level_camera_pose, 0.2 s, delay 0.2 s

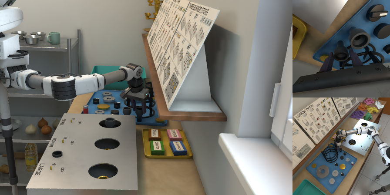R -4 598 1516, 16 96 25, -84 0 54, 48. Base. Camera 667, 2 33 94, 100 -5 0
R499649629516596525416500554048 B500500500

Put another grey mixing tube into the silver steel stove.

R498648628516596525415500553033
